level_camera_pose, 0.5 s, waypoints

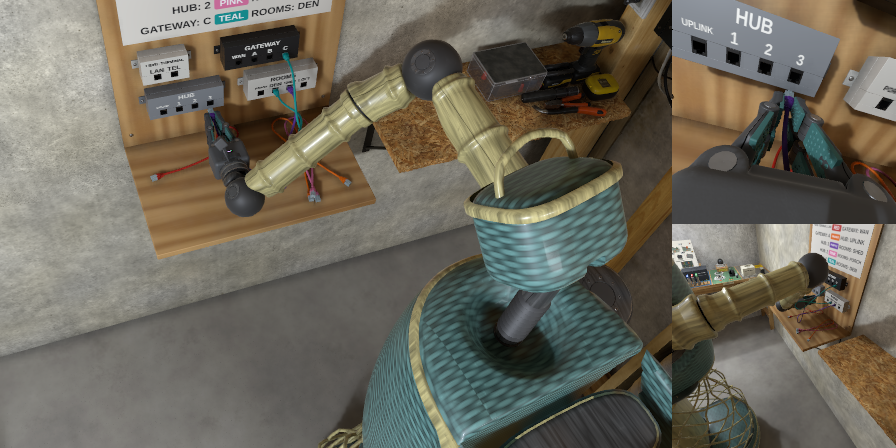R -132 1270 1123, -38 6 92, 93 1 38, 12. Base. Camera 2260, 10 82 56, 99 -12 0
R467817531462506592593501538012 B500500500

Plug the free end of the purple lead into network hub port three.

R468818527463505593593501537000
